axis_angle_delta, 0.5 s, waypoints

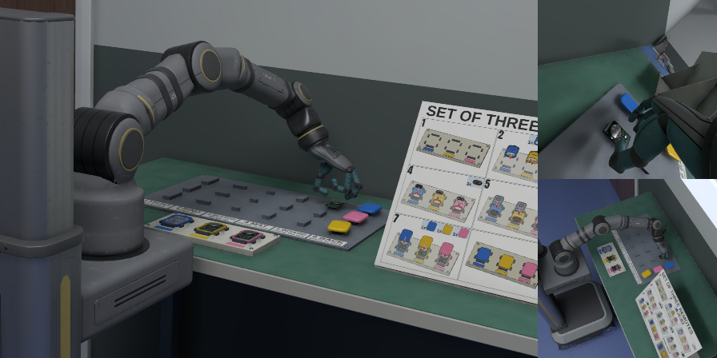R 616 -154 21, 0 0 -100, -1 -100 0, 23, tips 13 15 91, 13 64 92, 5 37 62. Base. Camera -993 -824 503, 86 44 -25, 47 -88 6

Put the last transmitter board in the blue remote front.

position: 0.1 0.0 -1.5; rotation: 1.00 0.09 0.00 0.7; gripper: 2.3; thumb: 0.0 0.0 0.0; index: -0.1 -0.1 0.0; middle: 0.0 0.0 0.0
